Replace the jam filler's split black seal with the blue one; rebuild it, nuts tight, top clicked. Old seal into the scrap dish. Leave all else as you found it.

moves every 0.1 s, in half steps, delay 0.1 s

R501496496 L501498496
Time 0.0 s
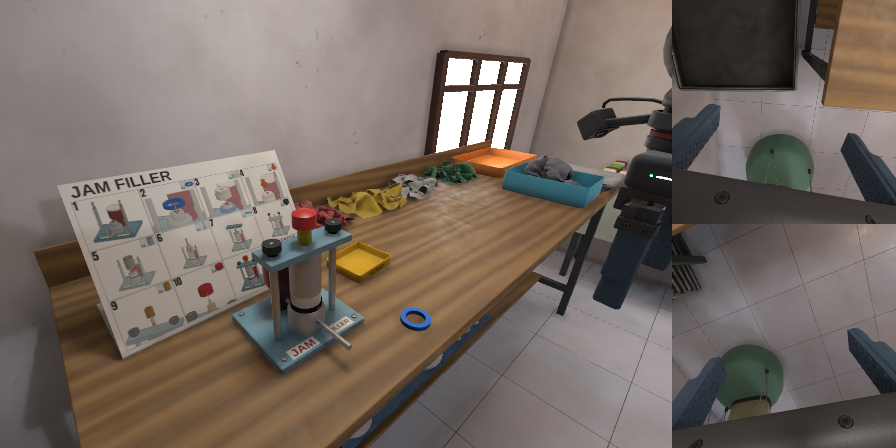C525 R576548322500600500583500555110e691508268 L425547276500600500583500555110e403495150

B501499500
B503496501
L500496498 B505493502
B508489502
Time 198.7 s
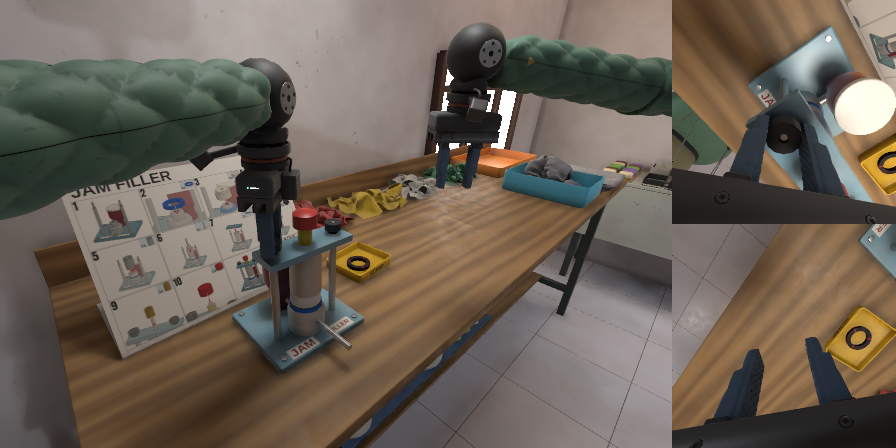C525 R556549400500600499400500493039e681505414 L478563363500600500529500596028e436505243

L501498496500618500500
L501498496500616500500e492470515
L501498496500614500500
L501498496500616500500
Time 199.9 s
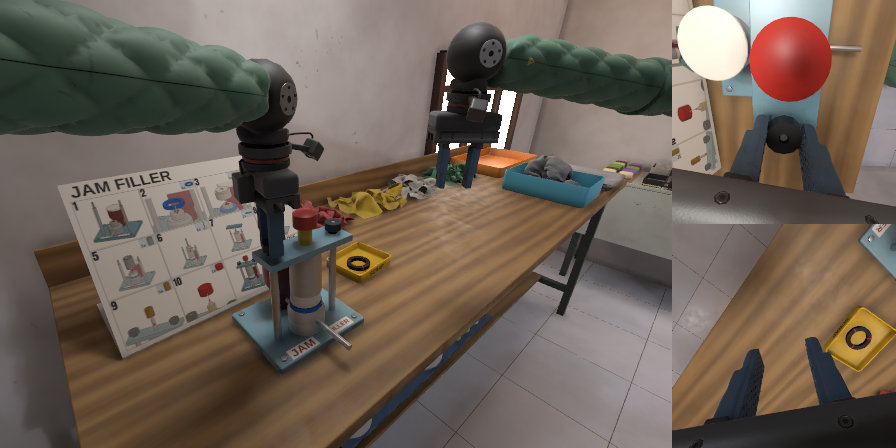C525 R556549400500600499400500493039e681505414 L478563363500600500534500406028e431486247

L500498498500618500500e498476516
L500498498500614500500
L500498498500616500500
L500498498500616500500e499476518
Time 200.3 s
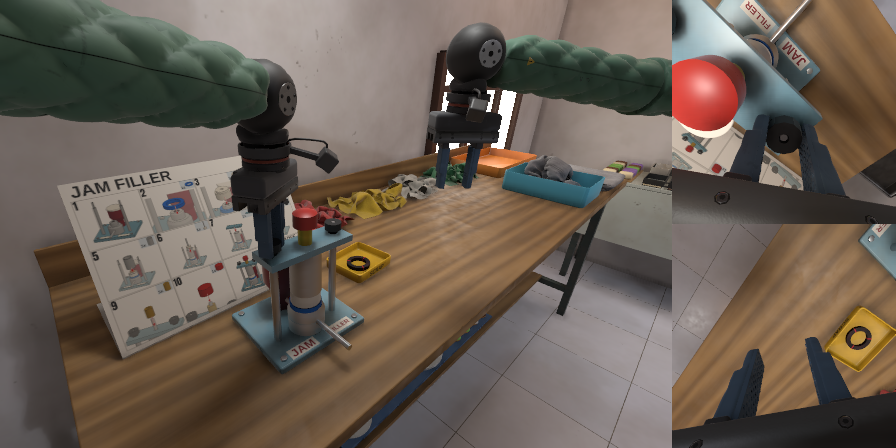C525 R556549400500600499400500493039e681505414 L478563363500600500454500411028e430481248

L500498498500618500500
L500498498500618500500
L500498498500618500500
L500498498500602500500e502486516
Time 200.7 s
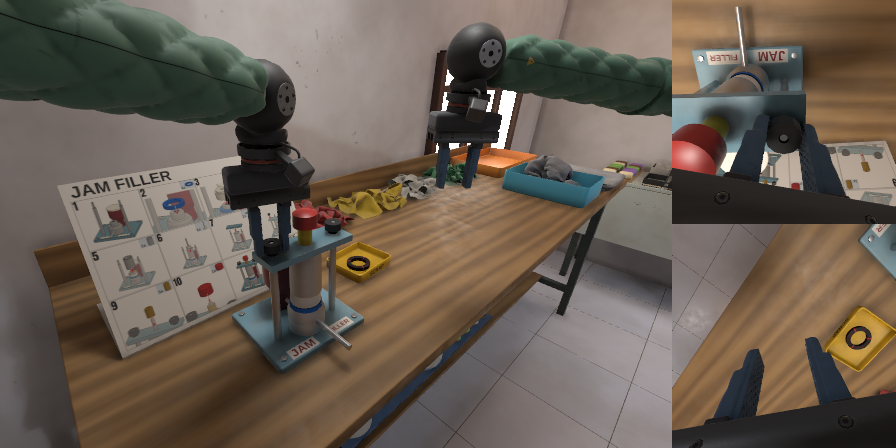C525 R556549400500600499400500493039e681505414 L478563363501600500403501475028e429476250

L500498498500556502500
L500498498500520502511
hold
hold
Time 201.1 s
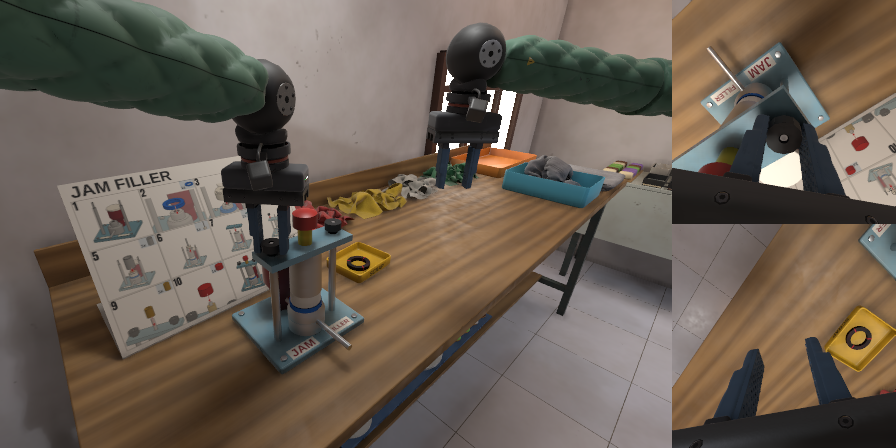C525 R556549400500600499400500493039e681505414 L478564363500600500401500511039e429474251

hold
L499498496500482500500
L499498496500440500500
L501498496500404500500
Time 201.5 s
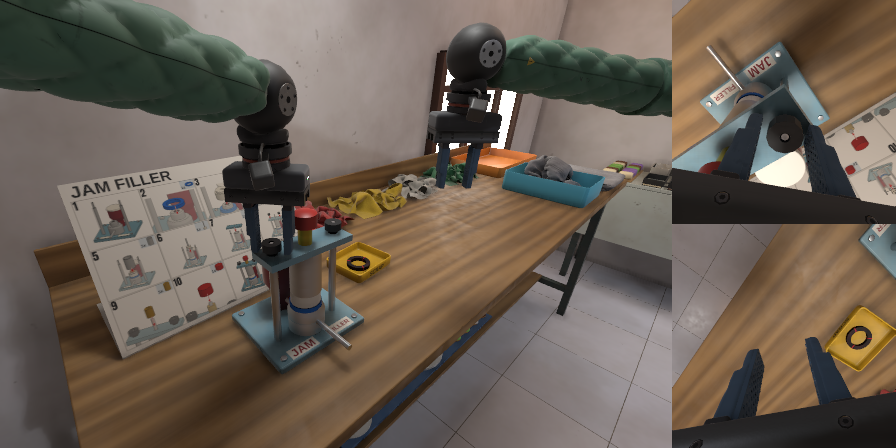C525 R556549400500600499400500494039e681505414 L478564363500600500400500502039e429475250

L500496498500388500500e506524503
L501498496500386500500
L500496498502386500500
L501498496500384500500e508528503
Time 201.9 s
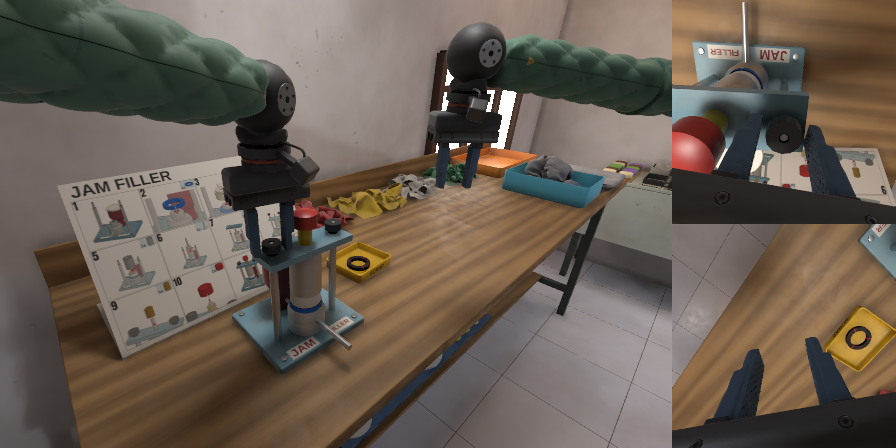C525 R556549400500600499400500493039e681505414 L478564363500600500429500430039e430480248

L500498498500386500500
L500498498500388500500
L501498496500388500500e508528503
L499498496500386500500
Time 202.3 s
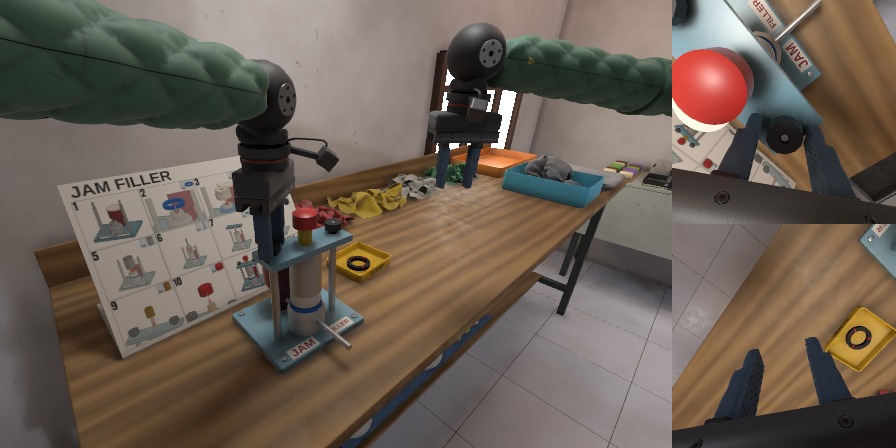C525 R556549400500600499400500493039e681505414 L478564363500600500501500400039e430485247

L500496498500384502500
L501498496500386500500
L500498498500384500500e510530503
L501498496500382500500
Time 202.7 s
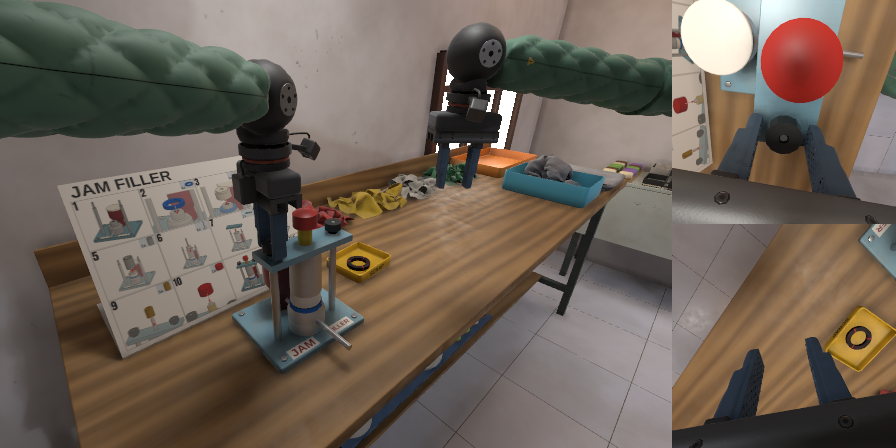C525 R556549400500600499400500493039e681505414 L478564363500600500574500432039e432491246

L500496498500378500500
L500498498500382500500e512530504
L501500496500380500500
L501498496500382500500
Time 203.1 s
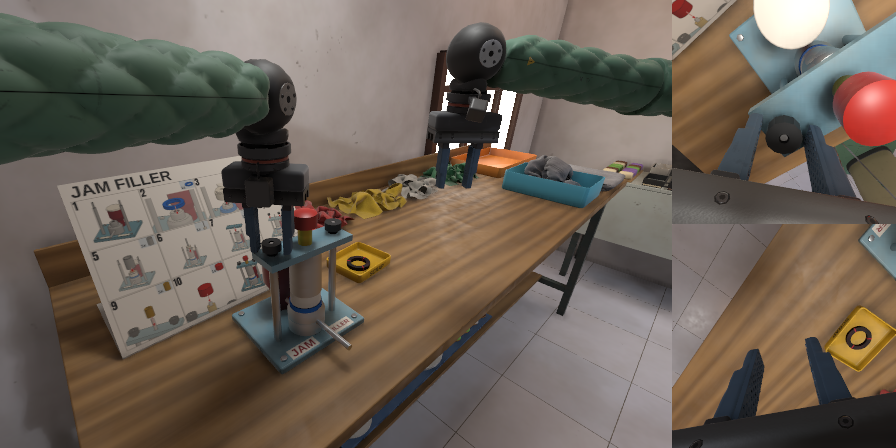C525 R556549400500600499400500493039e681505414 L478563363500600500599500512039e433497245

L501498496500380500500
L500496498500378500500e516536504
L500498498500378502500
L501498496500380502500
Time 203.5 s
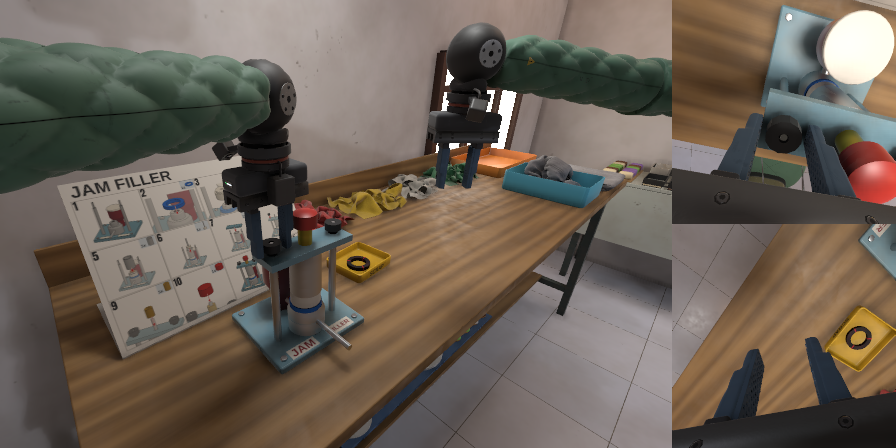C525 R556549400500600499400500493039e681505414 L478563363500600500556500583039e436504243

L501498496500414500500
L501498496502458500500
hold
hold
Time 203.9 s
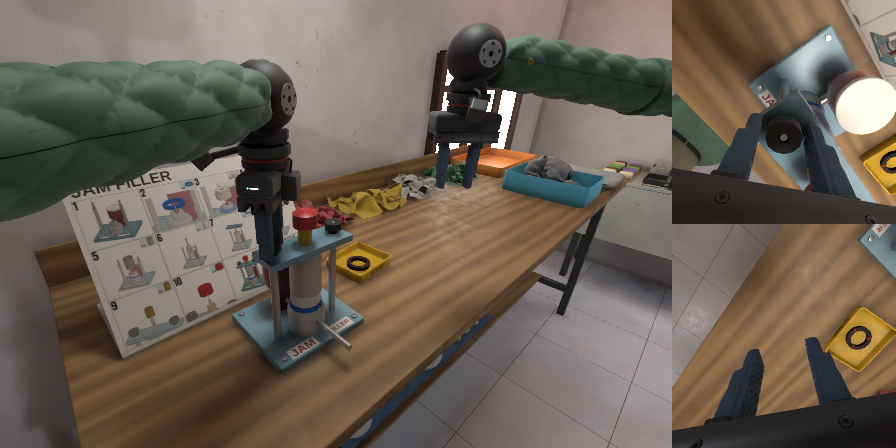C525 R556549400500600499400500493039e681505414 L478564363500600500510500600039e438508242

hold
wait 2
L500498500
hold
hold
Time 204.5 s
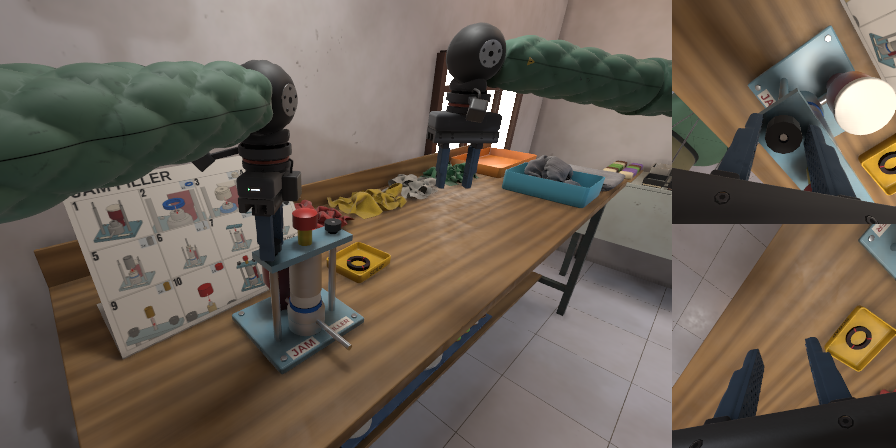C525 R556549400500600499400500493039e681505414 L478564363500600500510500599039e438508243

hold
L501496496500500500461
hold
hold
hold
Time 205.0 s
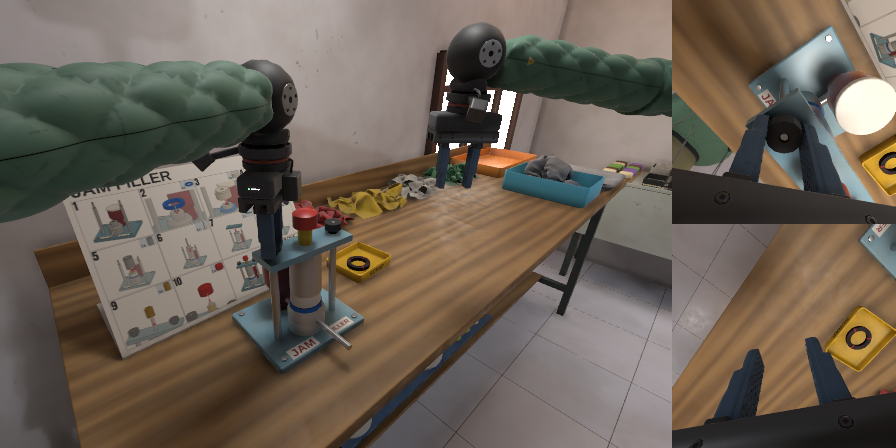C525 R556549400500600499400500493039e681505414 L478564363500600500510500599028e438508243

L500498500500514500500e498492512
L500498500500556500500
L500498500500598500500
L498498500500620500500e489464517
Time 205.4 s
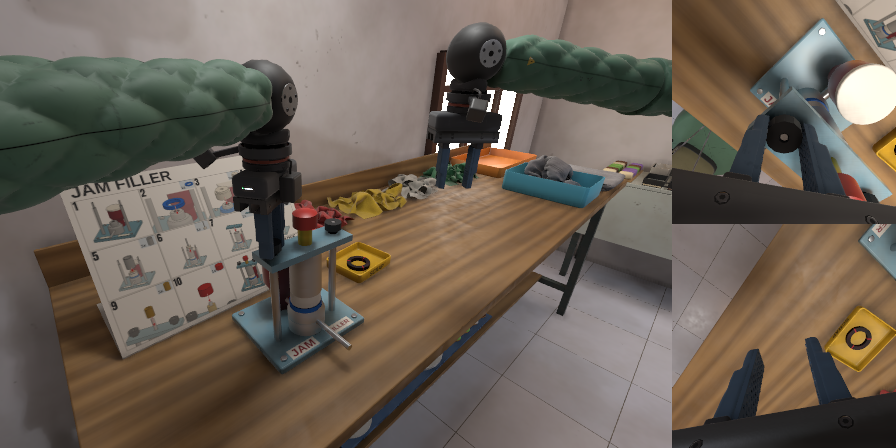C525 R556549399500600499400500493039e681505414 L478564363500600500544500590028e436505243

L498498500500622500500
L500498500500620500500
L500498500500622500500e491466519
L500498500500622500500
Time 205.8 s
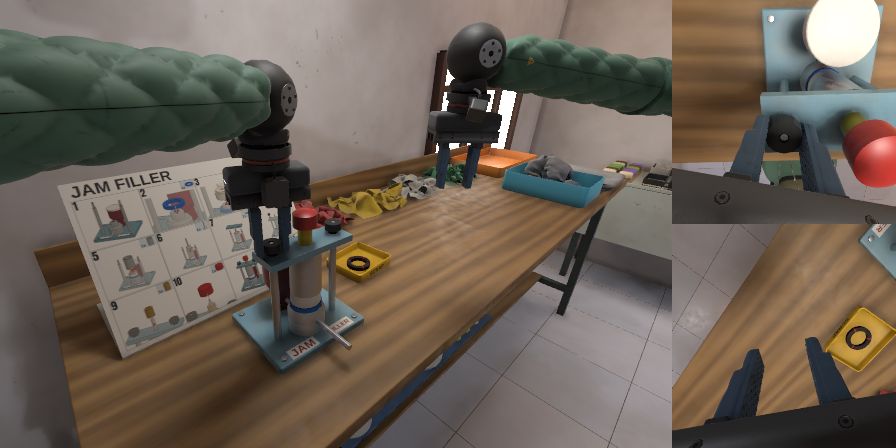C525 R556549400500600499400500493039e681505414 L478564362500600500597500526028e434497244

L500498500500622500500
L500498500500620500500
L500498500500622500500e495470519
L502498500500618500500
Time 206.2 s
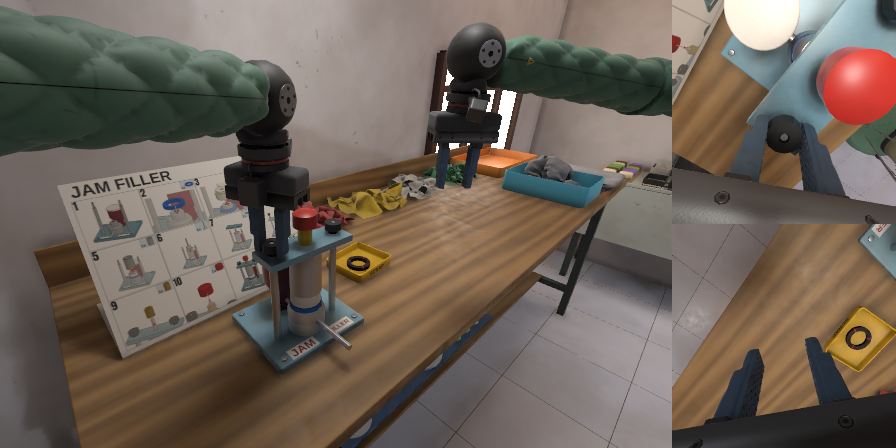C525 R556549400500600499400500493039e681505414 L477564362500600500583500444028e432491246

L502498500500618500500
L502498500500614500500e497476518
L502498500500614500500
L502498500500616500500
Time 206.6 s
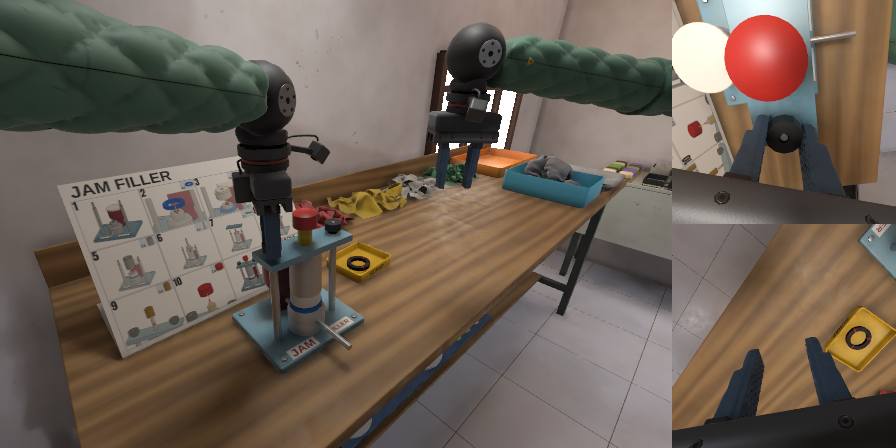C525 R556549400500600499400500493039e681505414 L477564363500600500515500401028e430485247

L502498500500616500500e499478518
L502498498500618500500
L502498498500616500500
L502498498500616500500e500480516
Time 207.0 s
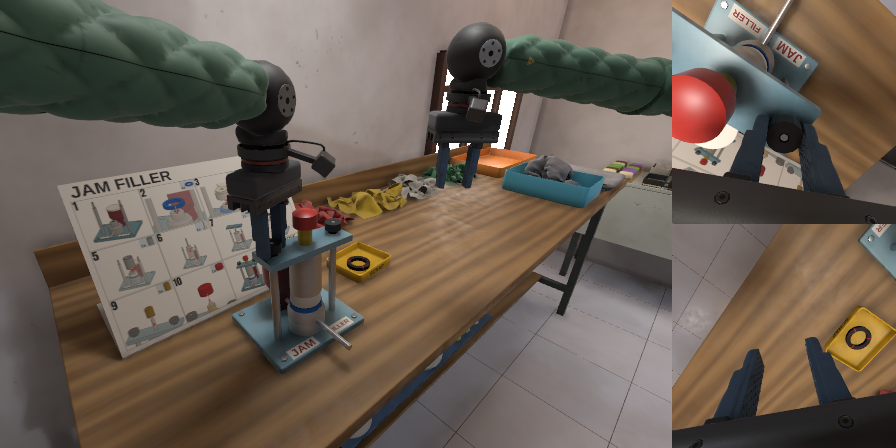C525 R556549400500600499400500493039e681505414 L477564363500600500439500421028e430480249

L502498498500618500500
L502498498500618500500
L502498498500616500500e501482518
L500498498500588500500
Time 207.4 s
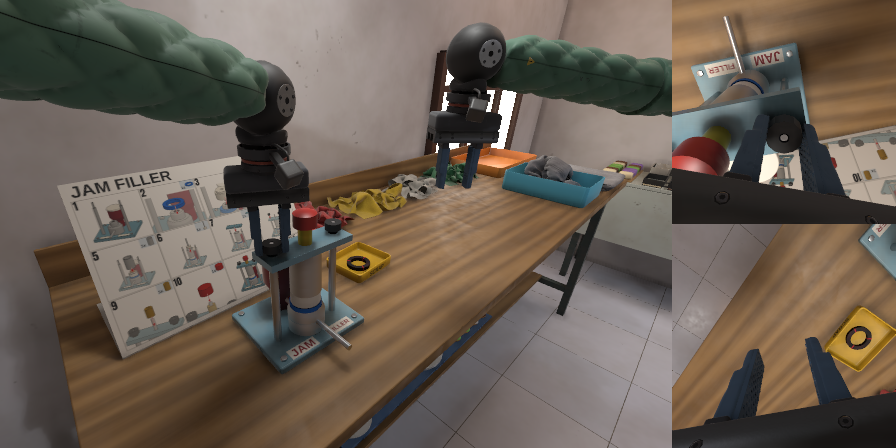C525 R556549400500600499400500493039e681505414 L478564363501600500400501492028e429475250

L500498498500542500511
hold
hold
hold
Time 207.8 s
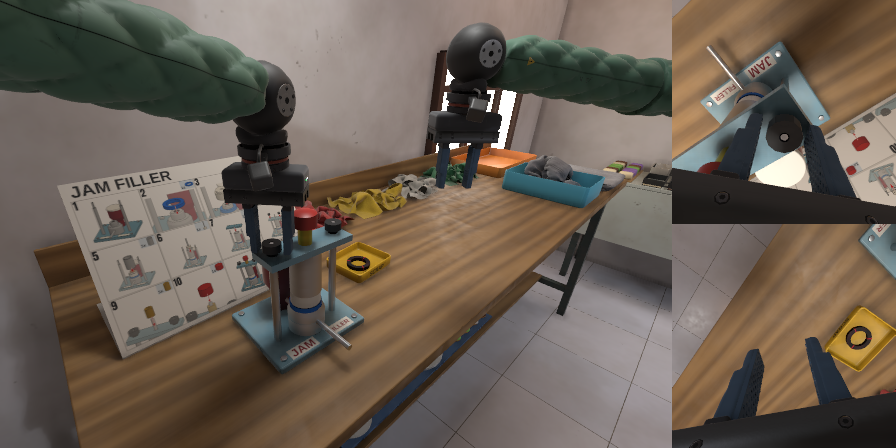C525 R556549400500600499400500494039e681505414 L478564363501600500400501510039e429474251

hold
L501498496500472500500
L501498496500428500500
L501498496500396500500e506524503
L501496496500390502500
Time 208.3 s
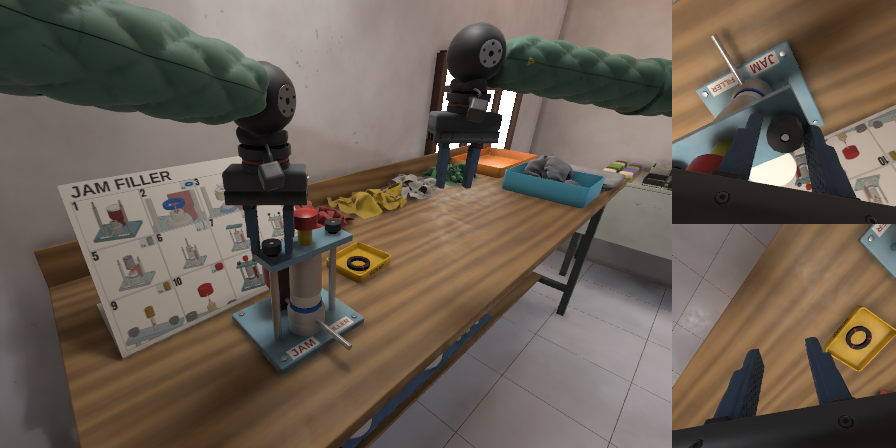C525 R556549400500600499400500493039e681505414 L478564363501600500403501477039e429477250

L501498496500386502500
L500498498500386500500e508530503
L498496498502386500500
L500498498502386500500e508526503
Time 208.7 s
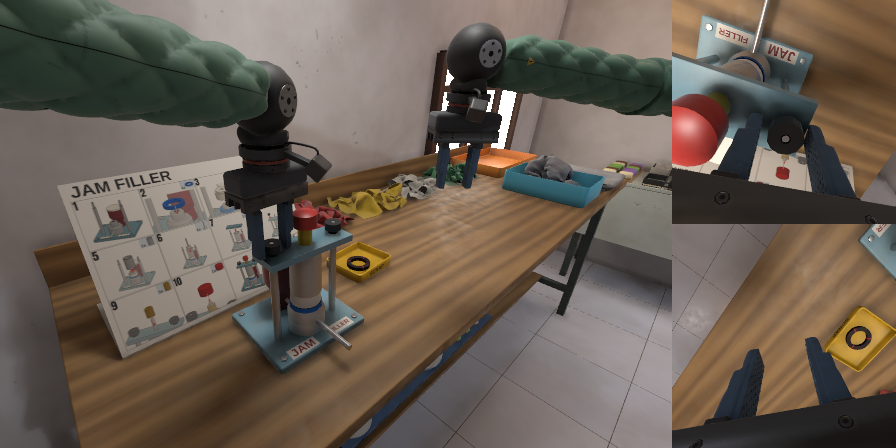C525 R556549400500600499400500493039e681505414 L478564363500600500449500414039e430482248

L501498496500386500500
L500496498500386500500
L501498496500388500500e509530505
L500498498500384500500
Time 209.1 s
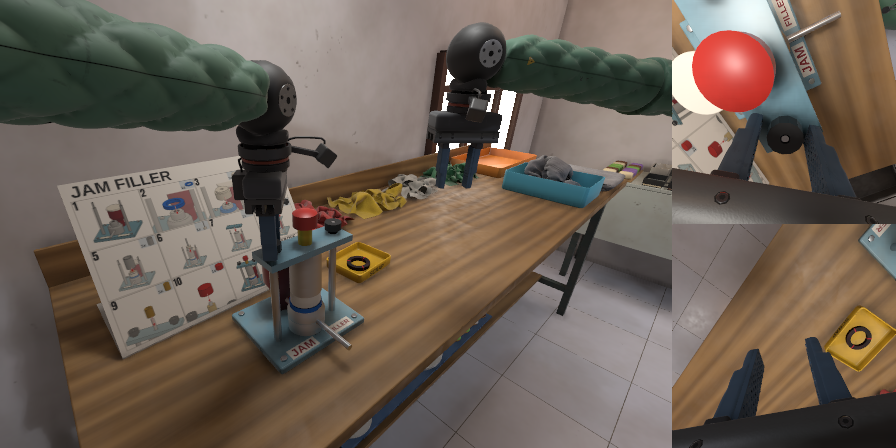C525 R556549400500600499400500493039e681505414 L478564363500600500527500404039e431487247

L501498496500384500500
L501498496500384500500e510530503
L501498496500380500500
L498496498500380500500
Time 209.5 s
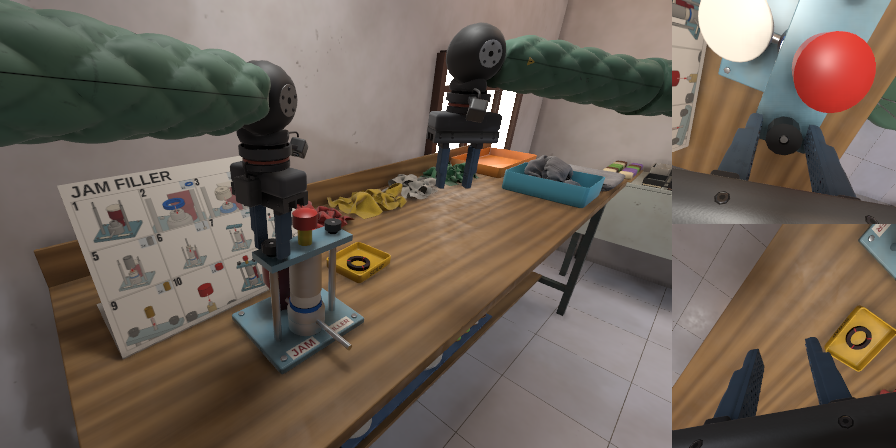C525 R556549400500600499400500493039e681505414 L478564363500600500589500455039e432492246

L500498498500378500500e514534504
L501498496500380500500
L501498496500382500500
L501498496500380500500e516538502
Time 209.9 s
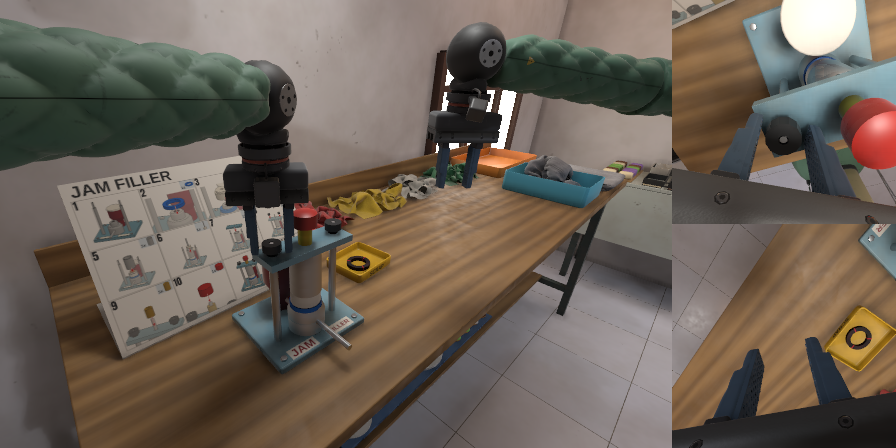C525 R556549400500600499400500493039e681505414 L478564363500600500592500539039e434499244

L500498498500380500500
L500498498500378502500
L501500496500390502500e516536504
L501498496502430500500
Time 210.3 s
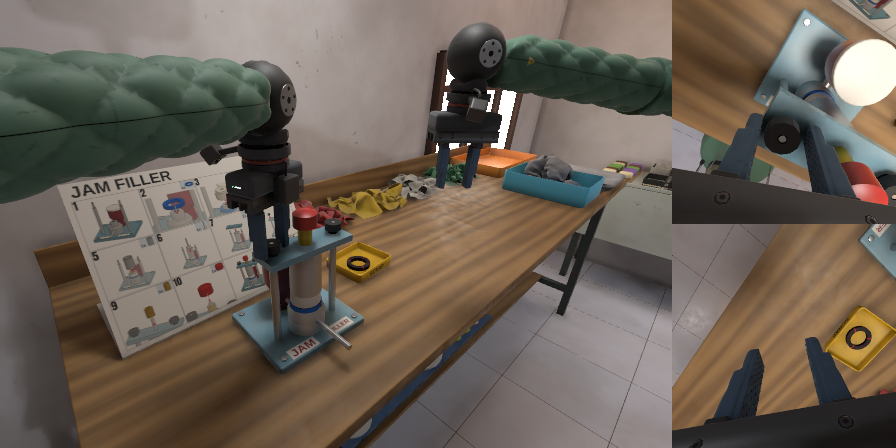C525 R556549400500600499400500493039e681505414 L478564363500600499531501595039e437507243

L500496498502472500500
hold
hold
L501498496500500500461
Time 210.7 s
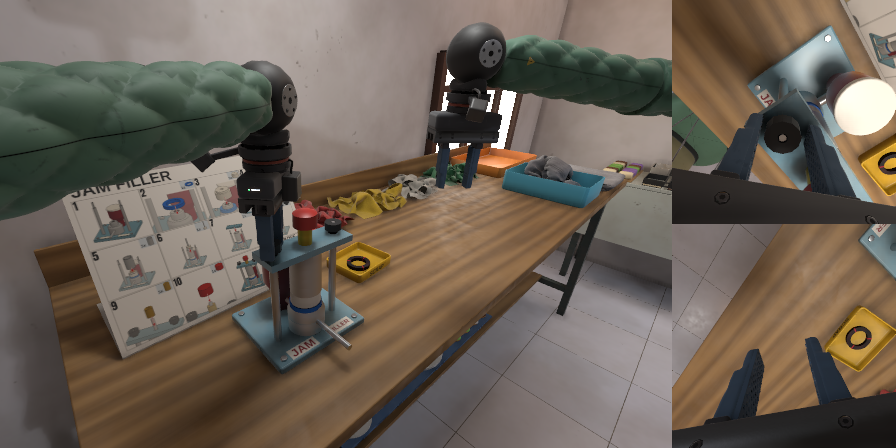C525 R556549400500600499400500493039e681505414 L478564363500600500510500600039e437508243

hold
hold
hold
L500496500500508500500
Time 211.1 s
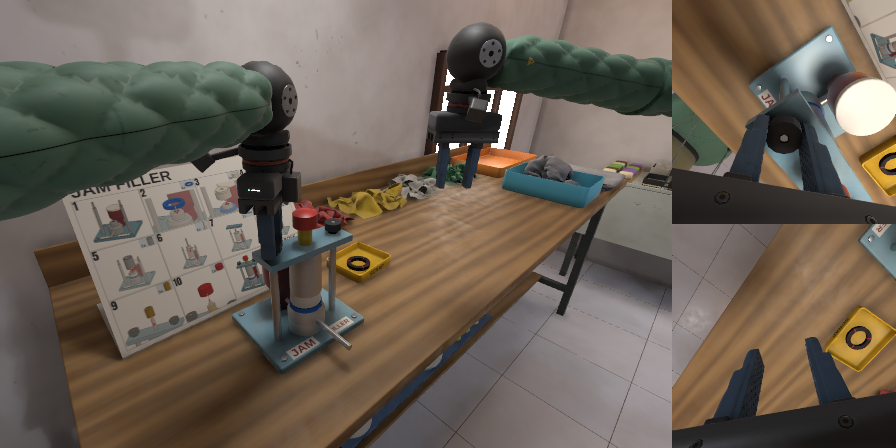C525 R556549400500600499400500493039e681505414 L478564363500600499510501600028e437507243

L500496500500546500500
L500498500500588500500e492472515
L500498500500612500500
L500498500500618500500
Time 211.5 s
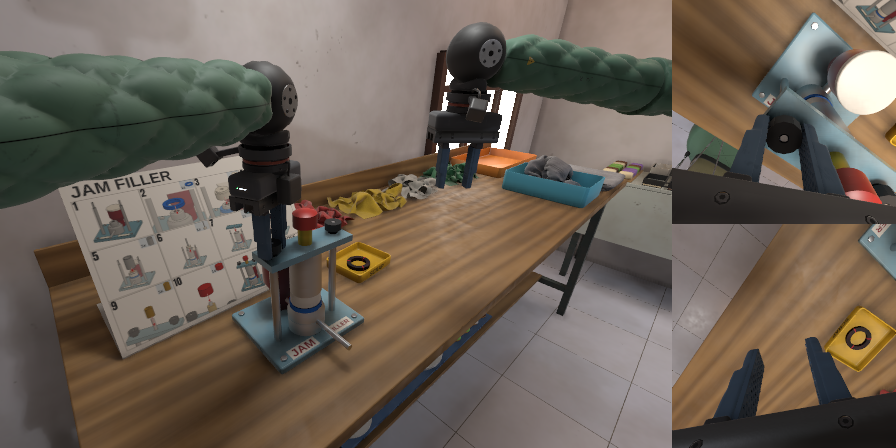C525 R556549399500600499400500493039e681505414 L478564363500600500558500582028e436503244

L500498500500616500500e490468515
L500498500500620500500
L500498500500620500500
L500498500500618500500e493470517
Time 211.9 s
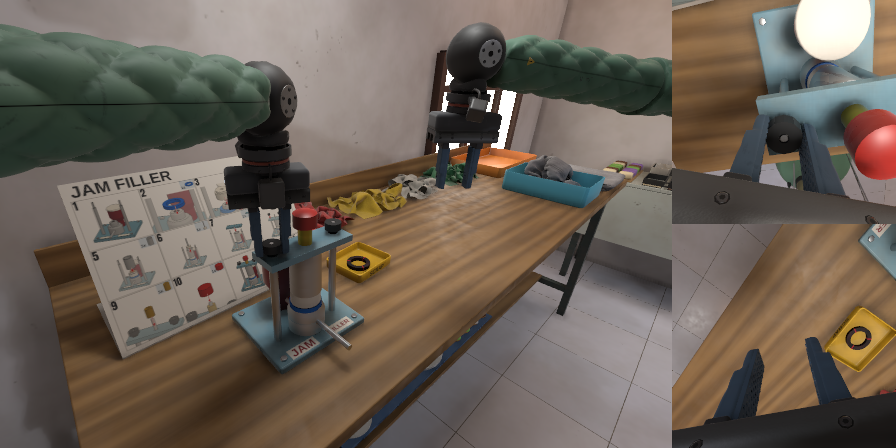C525 R556549400500600499400500493039e681505414 L478564362500600500599500513028e433496245

L500498500500616500500
L500498500500618500500
L500498500500618500500
L502498500500620500500e497472520
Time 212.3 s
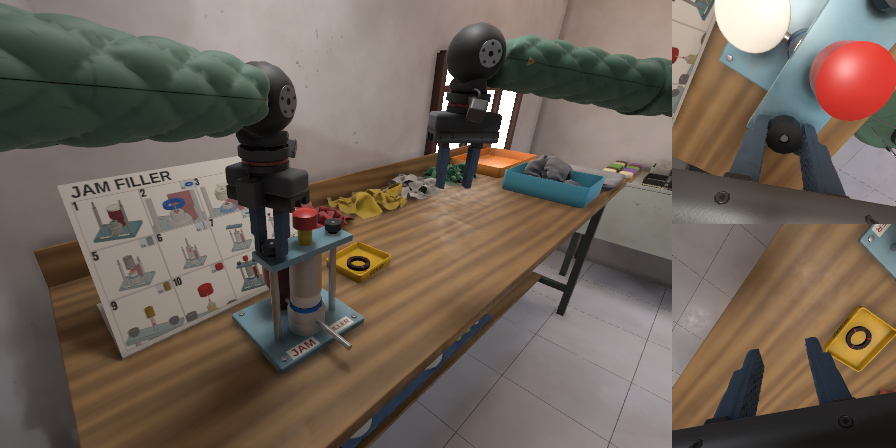C525 R556549400500600499400500493039e681505414 L478564363500600500577500436028e432490246

L502498500500618500500
L502498500500620500500
L502498500500610500500e498478516
L502498500500594500500
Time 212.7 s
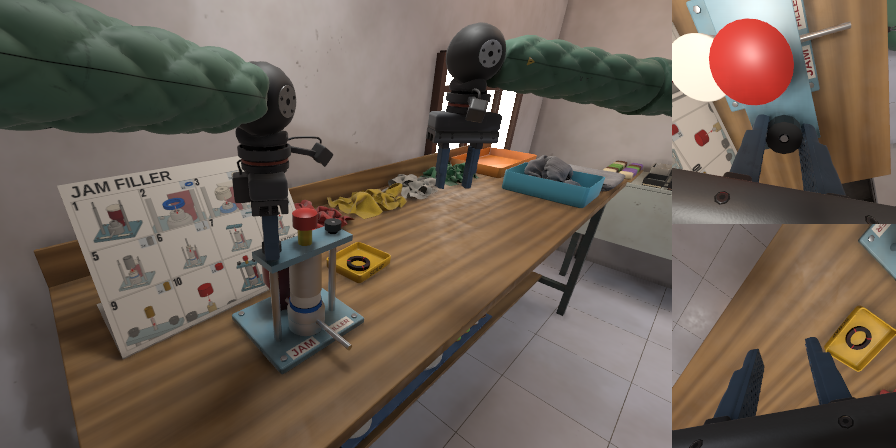C525 R556549400500600499400500493039e681505414 L477564363500600500506500400028e430484248

L502498500500576500500
L502496498500558500500
L502496498500538500500
hold
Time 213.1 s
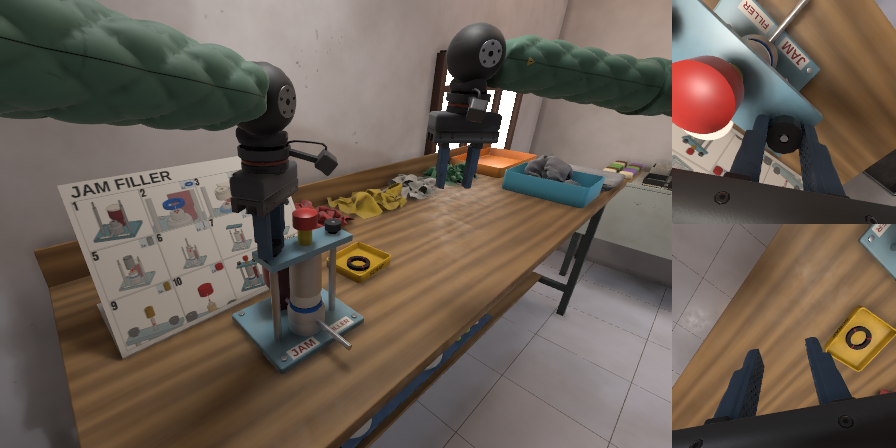C525 R556549400500600499400500493039e681505414 L477564363500600500465500406028e430482248

hold
L502496498500502500500
hold
L502496498500516500500
L502496498500554500500e502492514
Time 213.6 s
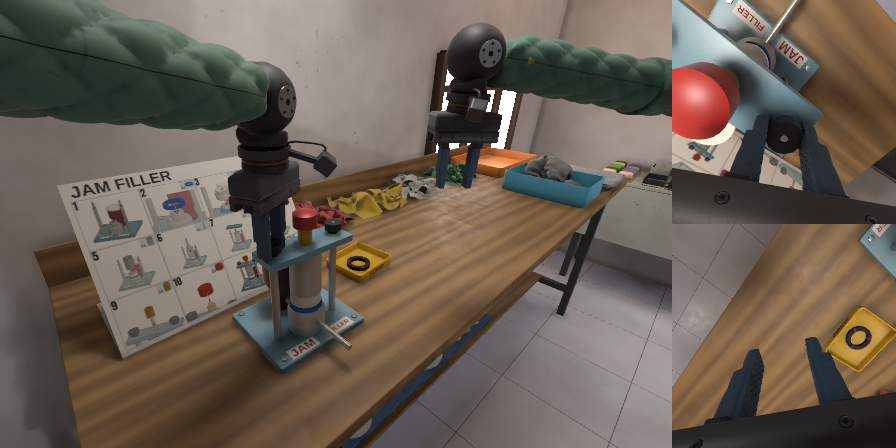C525 R556549400500600499400500493039e681505414 L477564363500600500462500408028e430482248

L502496498500572500500
L502496498500550500500
hold
hold
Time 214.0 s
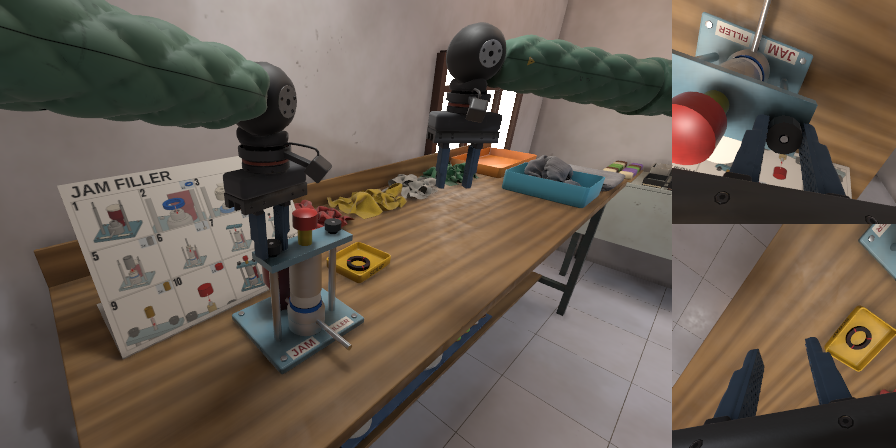C525 R556549400500600499400500493039e681505414 L478564363500600500433500426028e430480249

L500496500500504500511
hold
hold
L500498498
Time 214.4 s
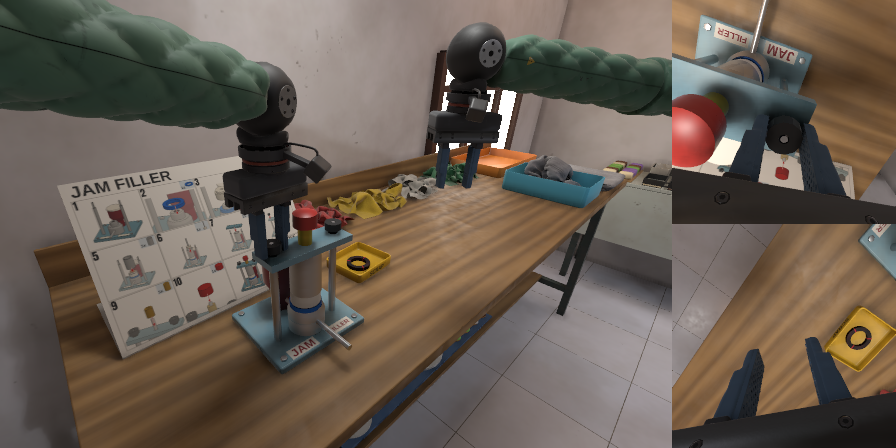C525 R556549400500600499400500493039e681505414 L478564363500600500432500426039e430480249

L501498496
L501484496
L499468494
L497462490
